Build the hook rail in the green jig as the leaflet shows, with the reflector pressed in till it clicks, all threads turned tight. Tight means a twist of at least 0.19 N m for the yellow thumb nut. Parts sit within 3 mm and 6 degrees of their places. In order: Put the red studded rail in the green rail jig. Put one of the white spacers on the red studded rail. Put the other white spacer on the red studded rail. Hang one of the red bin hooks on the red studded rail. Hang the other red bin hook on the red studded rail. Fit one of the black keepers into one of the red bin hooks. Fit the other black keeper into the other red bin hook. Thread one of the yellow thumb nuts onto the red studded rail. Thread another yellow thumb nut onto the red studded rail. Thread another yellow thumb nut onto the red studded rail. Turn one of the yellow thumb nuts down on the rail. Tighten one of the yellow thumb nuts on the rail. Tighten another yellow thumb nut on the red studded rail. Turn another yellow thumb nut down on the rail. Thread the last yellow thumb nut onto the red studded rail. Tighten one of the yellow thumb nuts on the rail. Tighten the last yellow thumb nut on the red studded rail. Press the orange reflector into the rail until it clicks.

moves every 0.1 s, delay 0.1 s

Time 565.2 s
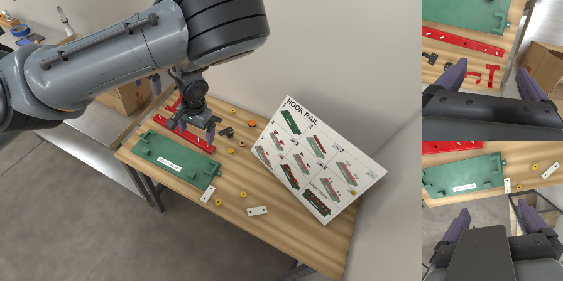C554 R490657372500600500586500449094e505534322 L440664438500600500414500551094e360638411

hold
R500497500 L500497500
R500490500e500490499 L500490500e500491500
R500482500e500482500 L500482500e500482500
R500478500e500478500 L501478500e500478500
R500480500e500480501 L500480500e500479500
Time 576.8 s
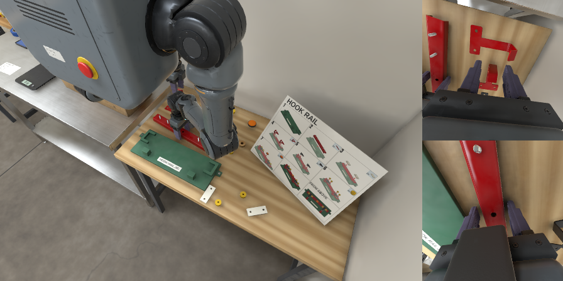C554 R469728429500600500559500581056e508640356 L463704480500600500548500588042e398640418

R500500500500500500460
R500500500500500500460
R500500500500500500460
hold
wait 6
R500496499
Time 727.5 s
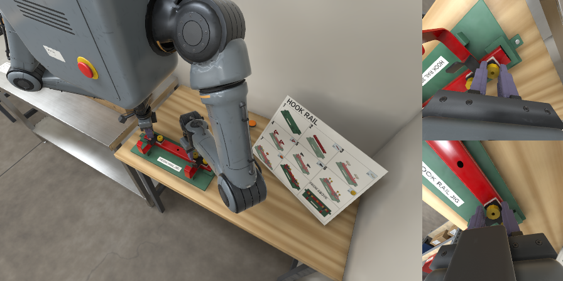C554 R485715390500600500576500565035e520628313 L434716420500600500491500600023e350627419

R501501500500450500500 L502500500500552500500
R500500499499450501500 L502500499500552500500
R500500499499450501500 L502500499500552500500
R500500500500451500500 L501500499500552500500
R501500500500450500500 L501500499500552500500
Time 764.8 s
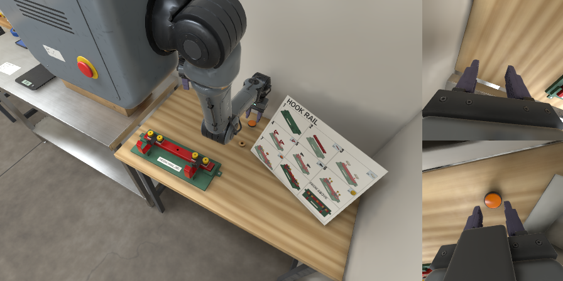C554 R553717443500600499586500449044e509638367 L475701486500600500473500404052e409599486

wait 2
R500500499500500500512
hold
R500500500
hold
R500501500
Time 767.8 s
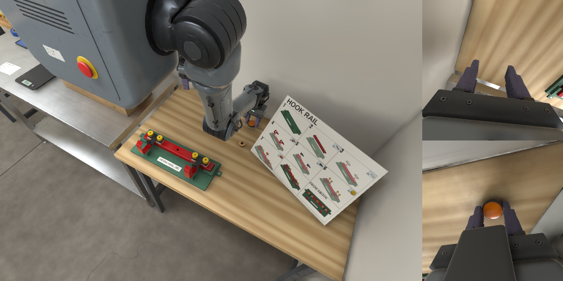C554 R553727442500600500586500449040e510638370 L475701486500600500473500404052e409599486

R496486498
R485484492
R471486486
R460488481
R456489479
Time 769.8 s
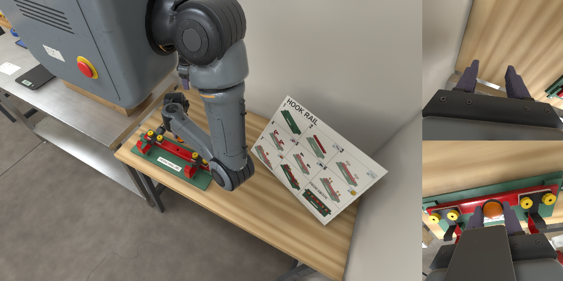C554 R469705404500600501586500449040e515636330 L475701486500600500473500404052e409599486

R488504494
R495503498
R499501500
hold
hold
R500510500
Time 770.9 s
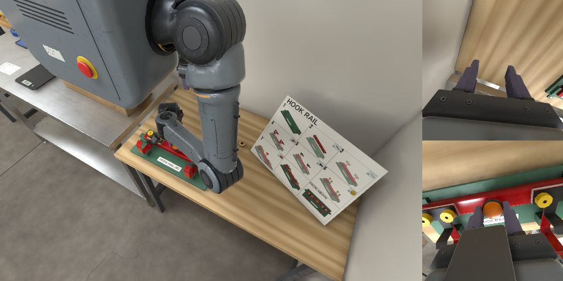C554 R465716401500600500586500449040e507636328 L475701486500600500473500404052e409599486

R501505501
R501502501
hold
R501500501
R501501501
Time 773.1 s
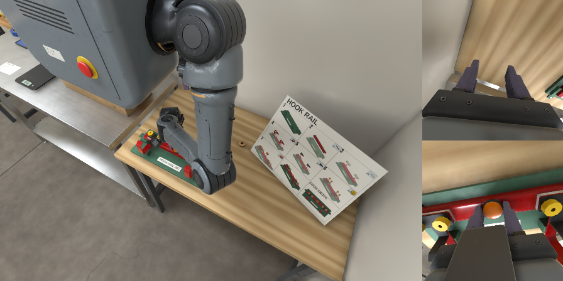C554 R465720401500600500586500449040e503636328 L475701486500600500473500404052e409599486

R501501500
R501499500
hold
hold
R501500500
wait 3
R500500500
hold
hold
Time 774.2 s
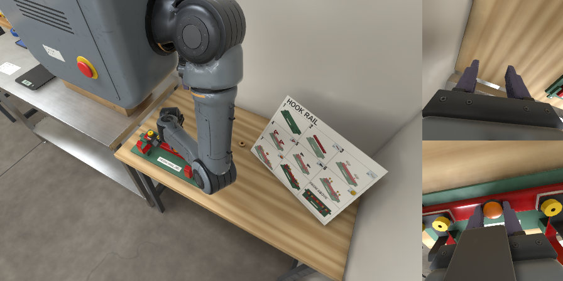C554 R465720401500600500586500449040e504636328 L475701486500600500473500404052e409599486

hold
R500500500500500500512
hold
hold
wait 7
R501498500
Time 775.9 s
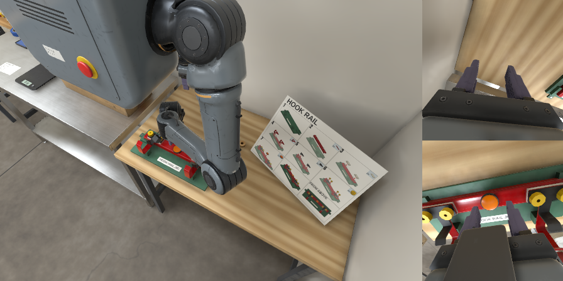C554 R467710400500600500586500449052e510636327 L475701486500600500473500404052e409599486

R518466490
R518466489
R518467489
R517470490
R515474491
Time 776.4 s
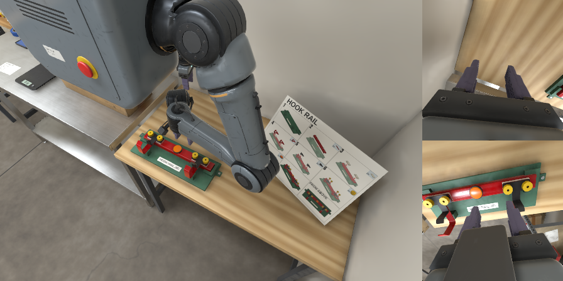C554 R477691394500600500586500450052e529631326 L475701486500600500473500404052e409599486

R510482494
R505490497
R502496499
hold
hold
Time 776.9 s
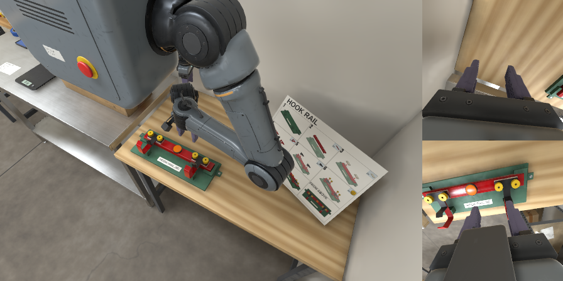C554 R481684392500600500586500449052e537628326 L475701486500600500473500404052e409599486

hold
hold
hold
hold
hold
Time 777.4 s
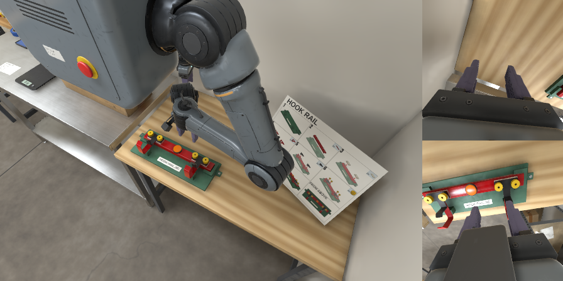C554 R481684392500600500586500449052e537628326 L475701486500600500473500404052e409599486

hold
hold
hold
hold
hold
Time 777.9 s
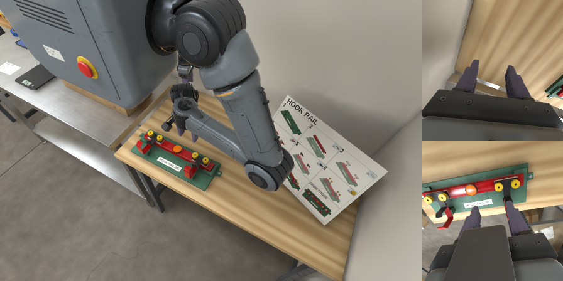C554 R481684392500600500586500449052e537628326 L475701486500600500473500404052e409599486

done
